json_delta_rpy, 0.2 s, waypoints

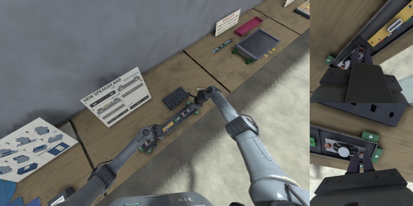R 523 -352 47, 0 1 -100, 85 -53 0, 16. L 311 -26 37, 0 0 -100, -39 -92 0, 16. Base. Head -4 68. Camera 217 -4 945, 38 -3 -93, -7 -100 0

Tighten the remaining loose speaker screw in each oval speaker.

{"right": {"position": {"x": 0.0, "y": 0.0, "z": -8.0}, "rotation": {"roll": -0.1, "pitch": 0.0, "yaw": 4.5}, "grip": 0.00}, "left": {"position": {"x": -0.1, "y": 0.5, "z": -0.7}, "rotation": {"roll": -0.1, "pitch": 0.0, "yaw": -0.2}, "grip": 0.01}, "base": {"forward": -0.1, "left": -0.1, "turn_left": 0.0}}
